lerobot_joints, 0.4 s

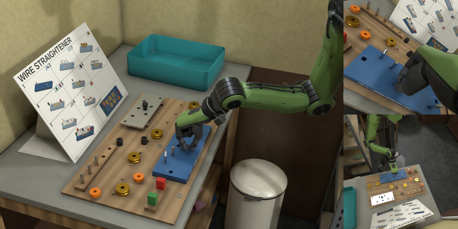R joints -11 23 121 -80 40, 411 -294 53, 0 0 -100, 87 -49 0, 0, tips 15 36 124, 16 56 126, 7 45 63, -10 43 55. Torso joints 757. Base. Camera 621 657 808, -14 -82 -55, -99 15 2
{"j1.pos": -11.1, "j2.pos": 23.3, "j3.pos": 121.4, "j4.pos": -79.7, "j5.pos": 40.4, "grip.pos": 0, "thumb_x.pos": 15.0, "thumb_y.pos": 35.6, "thumb_z.pos": 124.1, "index_x.pos": 16.0, "index_y.pos": 55.9, "index_z.pos": 125.6, "middle_x.pos": 6.9, "middle_y.pos": 44.8, "middle_z.pos": 62.9, "ring_x.pos": -10.1, "ring_y.pos": 43.1, "ring_z.pos": 55.3, "t1.pos": 757.0, "forward.pos": 0.0, "left.pos": 0.0, "turn_left.pos": 0.0}

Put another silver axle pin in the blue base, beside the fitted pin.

{"j1.pos": -9.3, "j2.pos": 23.9, "j3.pos": 124.5, "j4.pos": -85.1, "j5.pos": 41.4, "grip.pos": 8, "thumb_x.pos": 14.8, "thumb_y.pos": 29.4, "thumb_z.pos": 124.4, "index_x.pos": 15.4, "index_y.pos": 62.0, "index_z.pos": 125.8, "middle_x.pos": 6.8, "middle_y.pos": 44.2, "middle_z.pos": 63.0, "ring_x.pos": -10.1, "ring_y.pos": 42.6, "ring_z.pos": 56.7, "t1.pos": 757.0, "forward.pos": 0.0, "left.pos": 0.0, "turn_left.pos": 0.0}
